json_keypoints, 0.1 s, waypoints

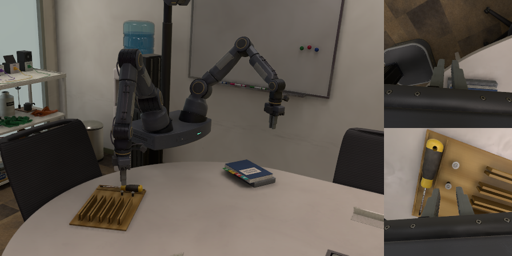R 264 -545 77, 0 2 -100, 84 -55 -1, 28. L 485 304 201, 0 0 -100, 95 -30 0, 12. Base. Camera 1500 -1588 836, -61 73 -30, 76 65 5
{"right": {"points": [263.9, -547.4, 196.6, 243.6, -532.2, 76.9, 283.7, -558.4, 76.4]}, "left": {"points": [484.9, 304.0, 320.5, 500.5, 299.4, 200.6, 470.0, 309.1, 200.5]}, "base": [0.0, 0.0, 0.000]}

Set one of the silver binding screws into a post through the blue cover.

{"right": {"points": [261.1, -550.3, 194.8, 241.3, -536.6, 74.8, 281.5, -562.6, 74.7]}, "left": {"points": [485.8, 303.0, 319.9, 501.5, 299.6, 200.0, 471.1, 309.3, 200.0]}, "base": [0.8, 0.2, 0.000]}
